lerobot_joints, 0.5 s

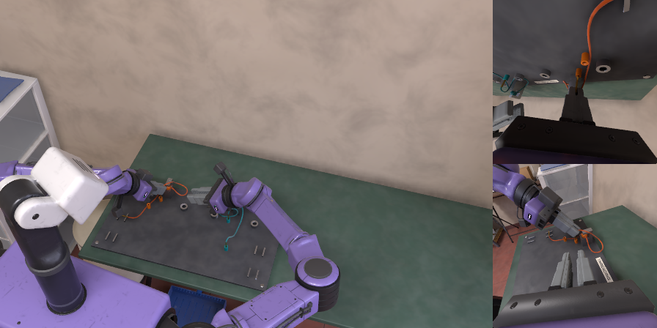R joints 86 38 79 87 136 44 -86, 557 5 92, 4 87 -49, 100 -5 0, 14. L joints 77 55 88 117 28 57 -143, 567 126 56, 64 -30 -71, 42 91 0, 2. Torso joints 640. Base. Camera -242 -426 1196, 65 23 -73, 37 -93 4
{"right_j1.pos": 85.8, "right_j2.pos": 38.3, "right_j3.pos": 78.9, "right_j4.pos": 87.0, "right_j5.pos": 135.7, "right_j6.pos": 44.3, "right_j7.pos": -85.7, "right_grip.pos": 15, "left_j1.pos": 77.3, "left_j2.pos": 55.3, "left_j3.pos": 88.0, "left_j4.pos": 116.5, "left_j5.pos": 28.5, "left_j6.pos": 57.4, "left_j7.pos": -143.1, "left_grip.pos": 2, "t1.pos": 640.0, "forward.pos": 0.0, "left.pos": 0.0, "turn_left.pos": 0.0}

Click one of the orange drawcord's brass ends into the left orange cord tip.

{"right_j1.pos": 85.8, "right_j2.pos": 38.3, "right_j3.pos": 78.9, "right_j4.pos": 87.0, "right_j5.pos": 135.7, "right_j6.pos": 44.3, "right_j7.pos": -85.7, "right_grip.pos": 15, "left_j1.pos": 76.6, "left_j2.pos": 55.1, "left_j3.pos": 87.5, "left_j4.pos": 116.1, "left_j5.pos": 27.6, "left_j6.pos": 56.6, "left_j7.pos": -142.3, "left_grip.pos": 0, "t1.pos": 640.0, "forward.pos": 0.0, "left.pos": 0.0, "turn_left.pos": 0.0}
